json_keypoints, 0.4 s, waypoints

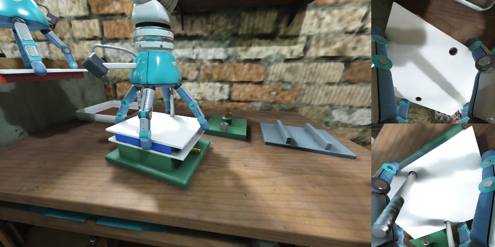R 411 109 65, 0 0 -100, 100 3 0, 121, tips 0 -67 123, 85 0 117, 0 67 124, -85 0 117. L 414 365 162, -1 0 -100, 86 -51 -1, 119, tips 0 67 124, 87 0 116, 0 -66 124, -86 0 117. Base. Head 10 22. Camera 171 16 171, 91 16 -38, 18 -98 0
{"right": {"points": [411.2, 108.6, 185.3, 340.9, 106.7, 65.2, 481.7, 110.8, 65.3], "thumb": [0.0, -66.9, 123.2], "index": [84.8, 0.0, 117.0], "middle": [0.0, 67.3, 123.7], "ring": [-84.7, 0.0, 116.9]}, "left": {"points": [415.5, 364.3, 281.6, 474.5, 329.2, 161.0, 354.5, 400.2, 162.2], "thumb": [0.0, 66.7, 123.8], "index": [86.8, 0.0, 116.3], "middle": [0.0, -66.1, 124.3], "ring": [-86.1, 0.0, 116.8]}, "base": [0.0, 0.0, 0.000], "head": [0.176, 0.383]}

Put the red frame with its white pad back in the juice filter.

{"right": {"points": [410.7, 108.3, 199.7, 337.9, 106.4, 79.6, 483.9, 110.9, 79.8], "thumb": [0.0, -70.5, 124.1], "index": [81.8, 0.0, 118.4], "middle": [0.0, 69.3, 124.2], "ring": [-82.8, 0.0, 117.8]}, "left": {"points": [415.3, 364.2, 282.0, 467.9, 332.9, 161.5, 360.7, 396.3, 162.5], "thumb": [0.0, 50.9, 126.7], "index": [85.7, 0.0, 117.1], "middle": [0.0, -43.5, 127.3], "ring": [-86.1, 0.0, 116.5]}}
